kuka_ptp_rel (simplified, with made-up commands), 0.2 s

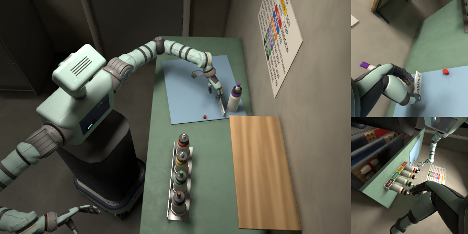R joints -31 78 53 122 147 -59 -95, 405 -376 247, 84 9 -53, -11 99 0, 81, tips 13 -10 103, 18 89 104, 3 90 105. L joints 6 78 15 100 102 -76 21, 474 491 116, 1 -1 -100, -99 16 -1, 31, tips 12 -18 105, 20 -61 105, 5 -61 105. Torso joints 204. Base. Camera 792 -420 1306, -29 47 -83, 85 53 0

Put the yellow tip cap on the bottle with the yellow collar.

L: PTP_REL {A1 -0.93, A2 -2.27, A3 1.65, A4 -7.92, A5 1.38, A6 0.42, A7 -8.93}
L: GRIP(31.2)
